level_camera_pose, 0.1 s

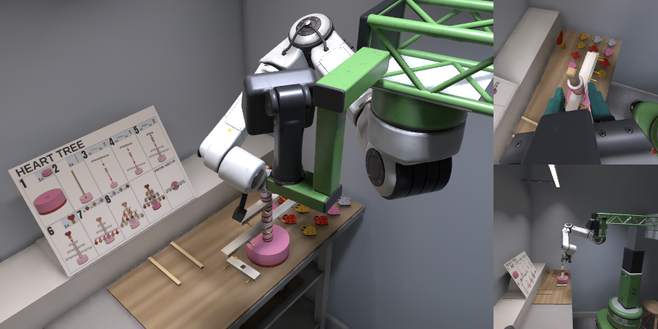R 11 693 882, 19 71 68, 96 0 -27, 42. Base. Camera 962, -3 58 81, 100 4 0
R503673471519571568596500473042 B500500500

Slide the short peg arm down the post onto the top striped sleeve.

R500670468526571566593501462038
